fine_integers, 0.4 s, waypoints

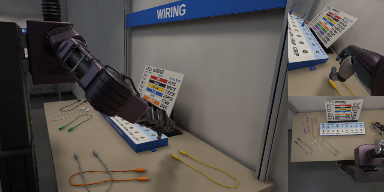R 426 -219 111, 21 34 -92, 74 55 38, 13, tips 14 21 90, 14 57 92, 6 37 62, -8 34 56, -18 33 50. Base. Camera -20 -902 481, 45 86 -25, 89 -45 3
42595,-21929,11087,13274,27283,6352,1285,1430,2147,9022,1430,5716,9164,561,3668,6177,-814,3380,5575,-1796,3307,5000,0,0,0

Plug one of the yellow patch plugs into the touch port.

46419,-27683,8631,18357,28526,6476,1242,1431,2087,9071,1430,5732,9161,561,3669,6187,-815,3381,5578,-1796,3313,4946,-1,-13,0
